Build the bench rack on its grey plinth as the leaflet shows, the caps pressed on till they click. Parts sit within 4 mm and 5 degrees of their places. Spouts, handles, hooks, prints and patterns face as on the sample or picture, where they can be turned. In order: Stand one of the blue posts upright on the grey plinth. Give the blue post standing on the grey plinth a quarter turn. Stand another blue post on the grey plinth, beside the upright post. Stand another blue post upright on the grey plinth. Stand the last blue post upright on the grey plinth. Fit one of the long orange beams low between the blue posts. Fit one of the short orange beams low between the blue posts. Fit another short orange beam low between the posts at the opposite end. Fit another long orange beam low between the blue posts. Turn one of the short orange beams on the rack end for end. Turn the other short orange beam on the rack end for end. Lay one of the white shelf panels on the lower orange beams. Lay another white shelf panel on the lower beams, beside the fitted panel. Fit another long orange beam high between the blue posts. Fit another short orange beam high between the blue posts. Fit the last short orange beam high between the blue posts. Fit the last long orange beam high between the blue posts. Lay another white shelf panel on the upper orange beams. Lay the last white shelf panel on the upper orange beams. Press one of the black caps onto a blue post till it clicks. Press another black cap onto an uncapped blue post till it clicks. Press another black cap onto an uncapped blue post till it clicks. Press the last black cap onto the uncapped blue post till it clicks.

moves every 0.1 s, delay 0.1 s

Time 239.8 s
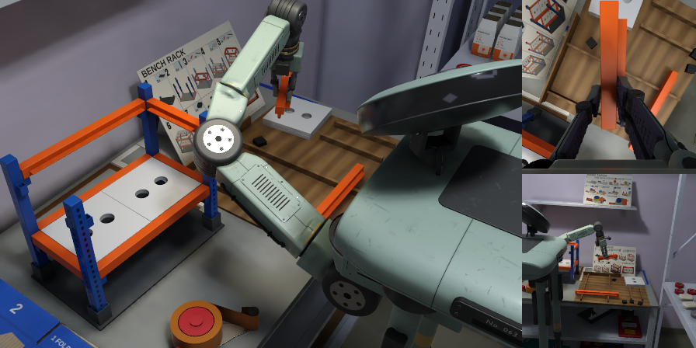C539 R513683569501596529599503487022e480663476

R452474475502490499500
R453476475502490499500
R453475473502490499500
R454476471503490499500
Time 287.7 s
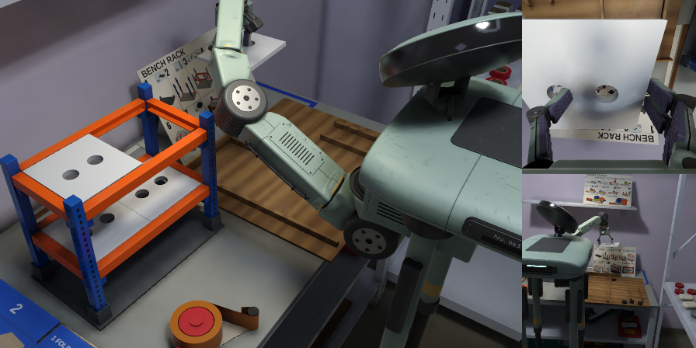C539 R482670590497598520436514424098e491655502

R467479460507502497500
R467480458507501497500
R468483458506501498500
R469484457506500499500
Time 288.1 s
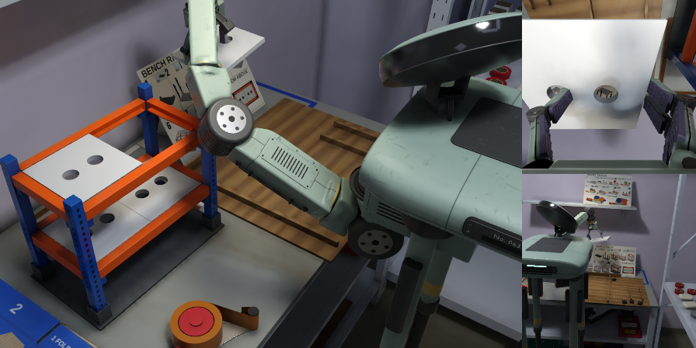C539 R467661573502595531435525428098e484655485

R469487455505499500500
R470489453505499501500
R472493453503498502500
R472496452502498502500
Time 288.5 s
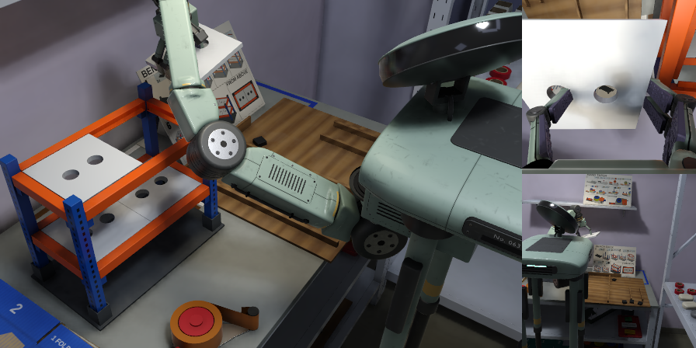C539 R456656556501593538435529430098e481657468

R474500452500498503500
R474504451499497504500
R476509452496497505500
R478514453493497505500
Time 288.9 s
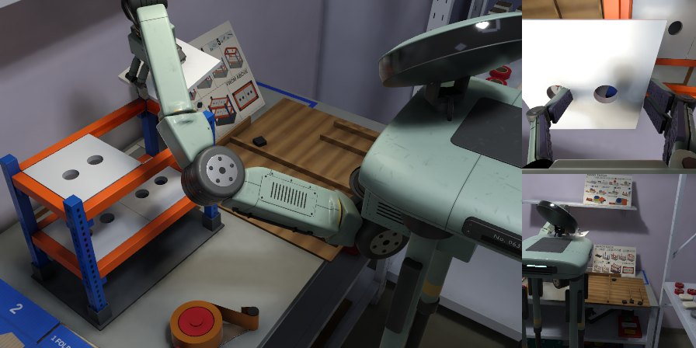C539 R443656532494592538436526427098e480660452

R480518456491497505500
R482520459490497505500
R484520462489497505500
R486518466490498504500
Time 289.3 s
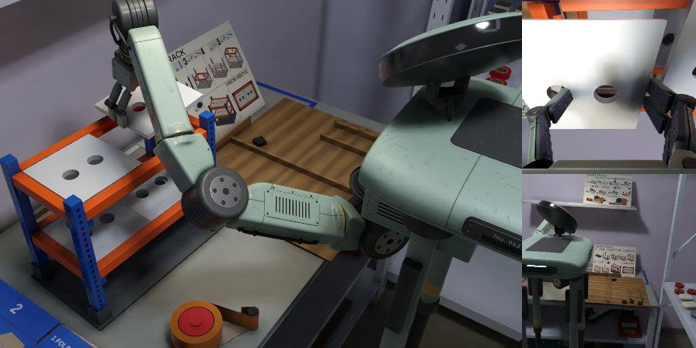C539 R435665513485596524438510422098e482662440

R490513476493499503500e506498486
R494510484495499502500e508493488
R498504493497499501500e506492494
hold
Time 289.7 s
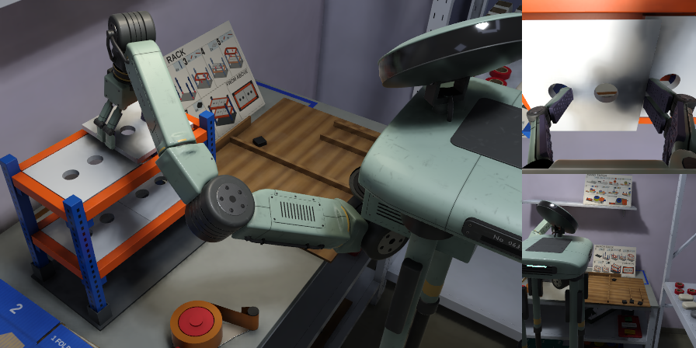C539 R431671504481597515439500421098e485662433

hold
hold
R502499503498500499500
R504498506496500498500
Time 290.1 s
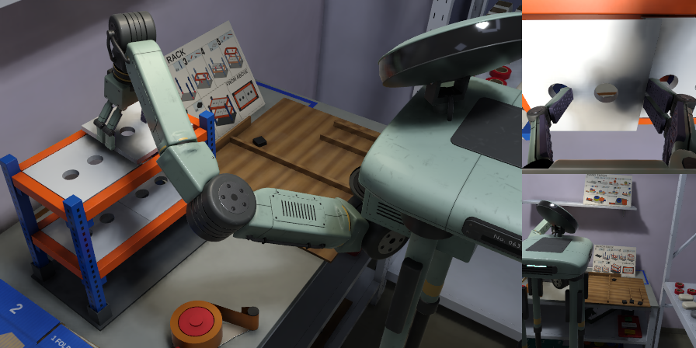C539 R431671504481597514440499420098e485661433

R506499508495500497500
R506501508495500498500
R503505504497500499500
R501507502
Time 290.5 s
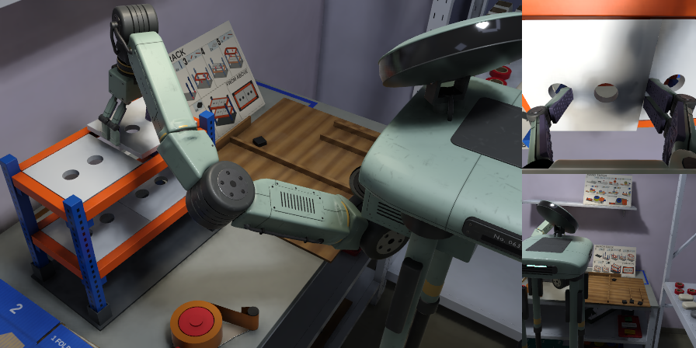C539 R433671507484598506439495421098e484658438

R500507500
R500506500
hold
hold
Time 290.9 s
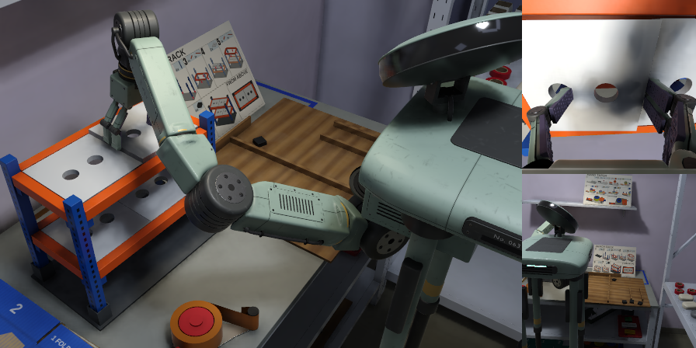C539 R433674507484599506439495421098e484660437

hold
R501500500500500500513
hold
hold
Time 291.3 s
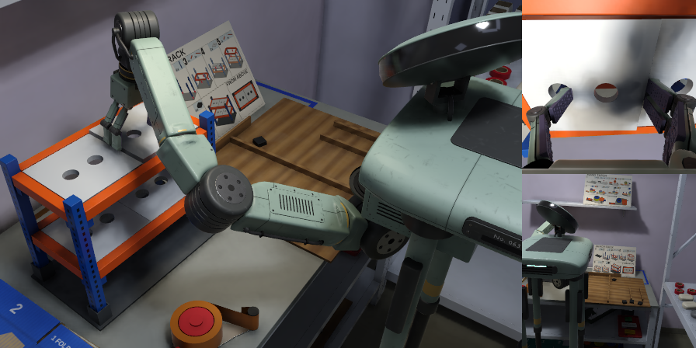C539 R433674507484599506439495421100e484660437

hold
hold
hold
R500497500
R500491500
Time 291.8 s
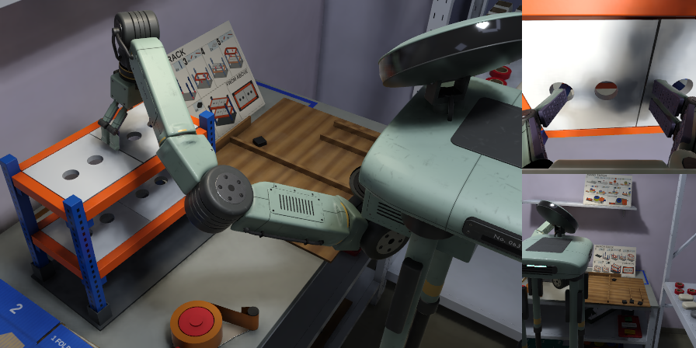C539 R433674507484599506439495421111e484660437

R503485504
R509481510501501499500
R519483519502502498500
R531490529502503497500
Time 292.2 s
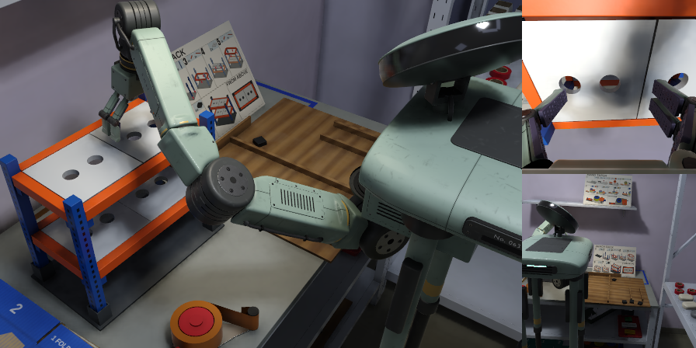C539 R435669509485599507439496421111e484657440

R538496536503504497460
R540498537503505496460
R540499536502504496460
R541501537502504495460
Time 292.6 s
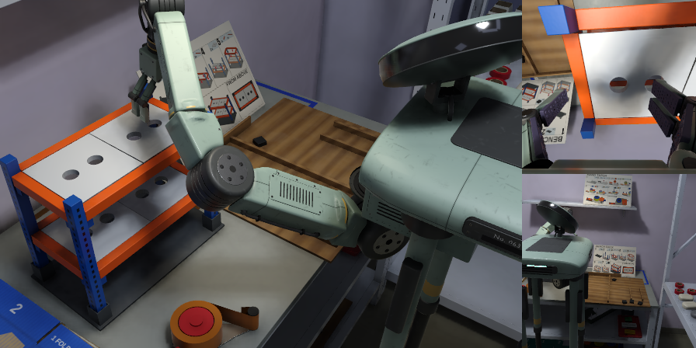C539 R450666523490599512435502424107e484655446

R543503537501504495460
R543504535500504494460
R543506533499504494468
R543508531499504494500
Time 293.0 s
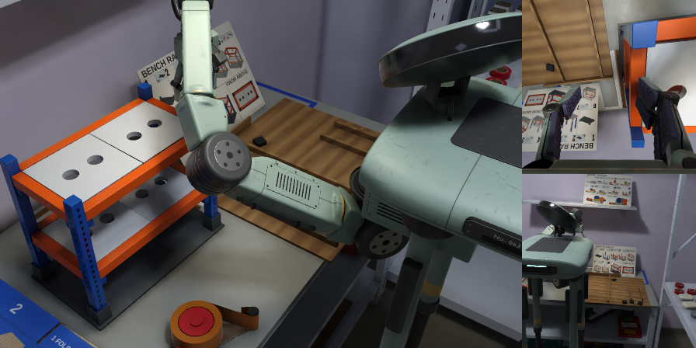C539 R468667539497599513431507428073e483654456

R545510530498503494500
R546512529497503494500
R546513528496503495500e503497529
R546514527495502495500e505496530
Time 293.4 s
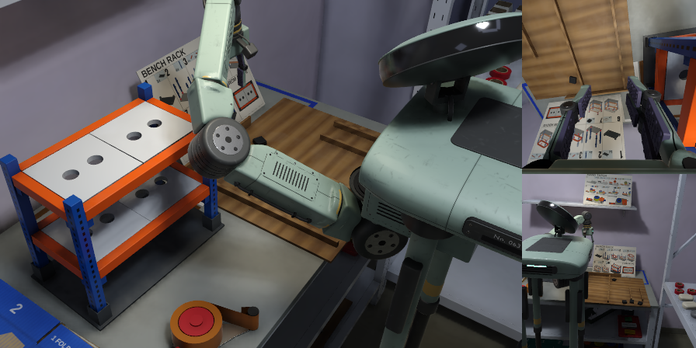C539 R487671552506599509428511431050e482654468

R547514525495502495500
R547515523495502496500
R547517521494501497500
R547518520494500497500
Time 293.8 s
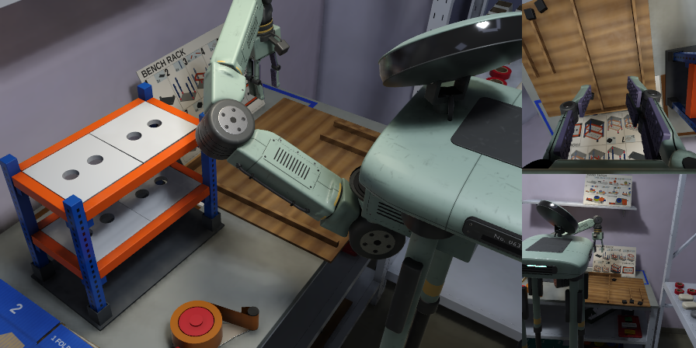C539 R507677563513599501427510433050e485653481

R548518518494500497500
R548520517494500497500e513500532
R548521515493500498500
R547521514494499498500
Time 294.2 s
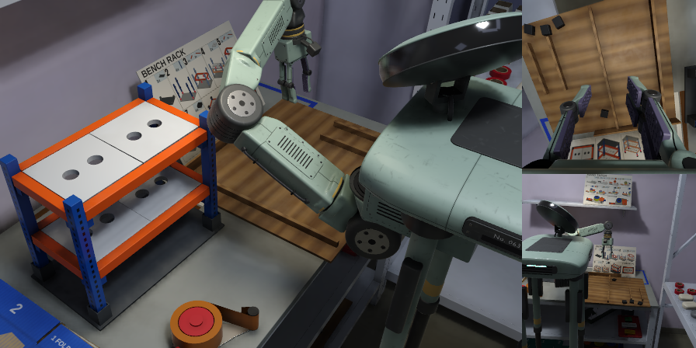C539 R528685571516598491427506432050e489653496

R548523513494499498500e511517537
R547524511494498499500e511521537
R547526510494498499500e515516533
R547527509495498498500e517511529
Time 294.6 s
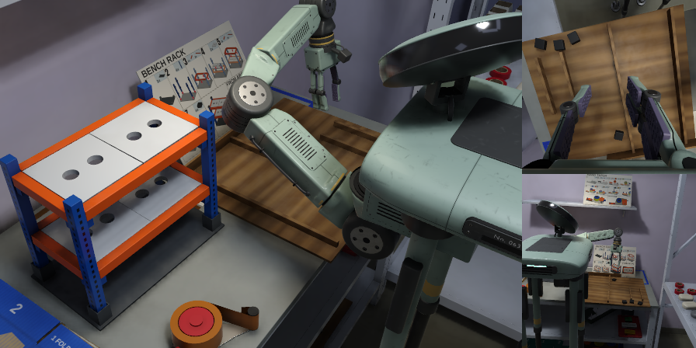C539 R549695577518597481428500431050e495659512

R545527508495498497500
R544529508495497496500
R542530508495497495500
R541530506496497494500
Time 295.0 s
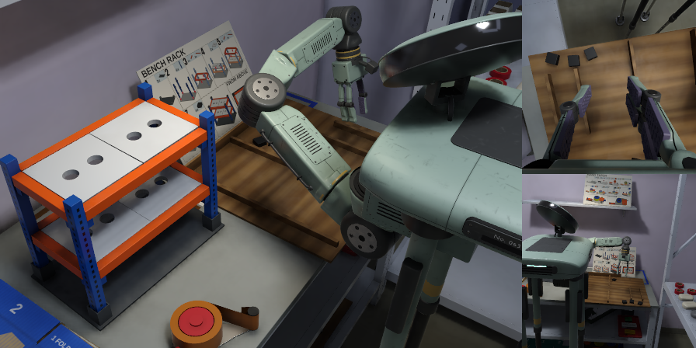C539 R569707581522594474430497428050e503665524

R540531506496497494500
R538530506496497493500
R535528505496497493500
R531525504497497493500
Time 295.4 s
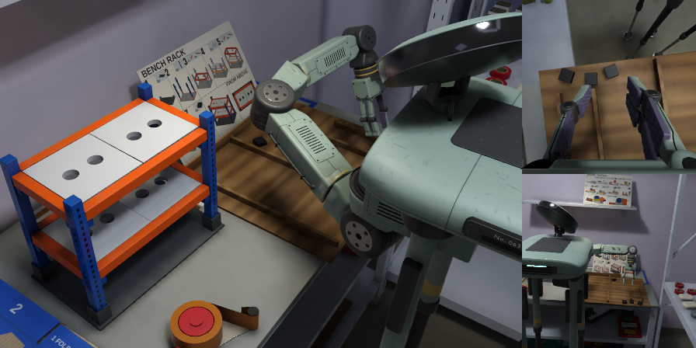C539 R586721583532589468433497426050e509674534

R526522504498498494500
R517514503498498496500
R509507501499499498500e503504503
R504503500e501498500
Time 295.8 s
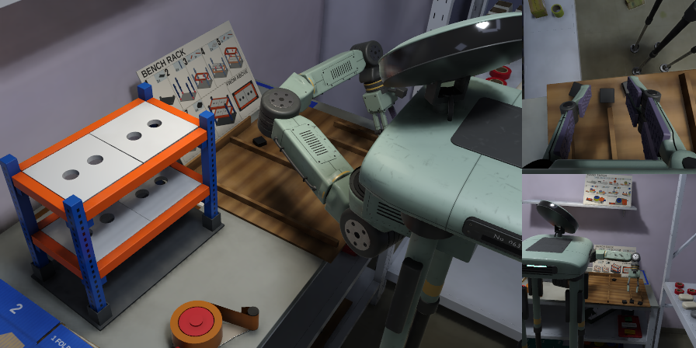C539 R597730585540585465435499424050e513682539

Re499499499
hold
hold
R499505500
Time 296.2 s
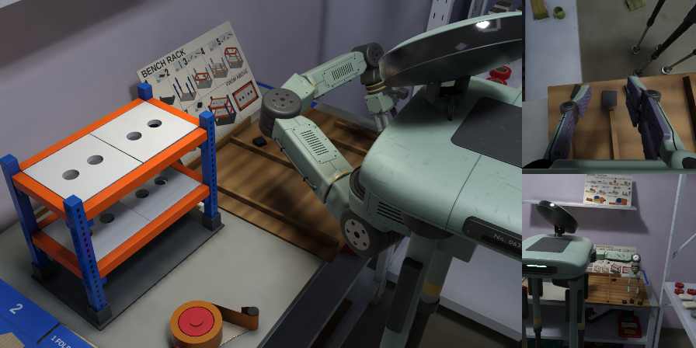C539 R598730585540585466435500424050e513682539

R499512500
R499522500500500499500
R499527500
R499528499
